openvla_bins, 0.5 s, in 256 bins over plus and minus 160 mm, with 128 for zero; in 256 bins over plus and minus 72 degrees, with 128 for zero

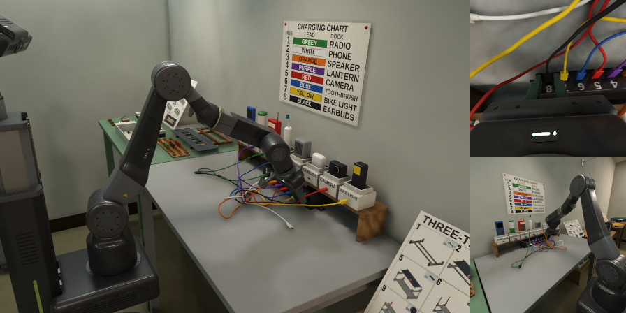R 219 141 1250, 43 73 53, -47 -32 82, 25. Base. Camera 610, 1 -93 -36

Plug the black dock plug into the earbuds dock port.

60 90 114 128 107 120 57 128 128 128
